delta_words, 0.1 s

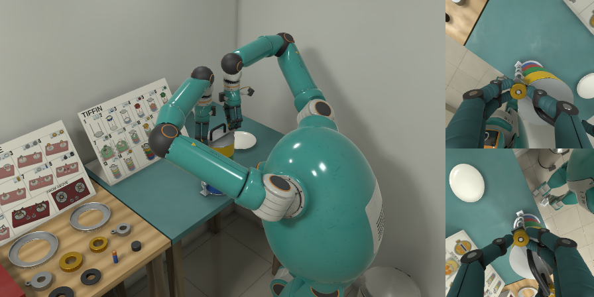R 33 838 1378, 1 100 1, 38 1 -92, 18, tips 0 -18 144, 12 18 146, -12 17 146. L -63 839 1275, 0 100 1, 15 -1 99, 19, tips 0 18 145, 12 -17 146, -12 -18 146. Base. Camera 1945, 0 57 82, 100 0 0

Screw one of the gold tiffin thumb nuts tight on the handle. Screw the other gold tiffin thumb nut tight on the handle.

R up 1 near 1 cw 2 close 15t500514495i500490497m500491497 L near 1 cw 2 close 15t500489496i500507498m500509497 B500500500
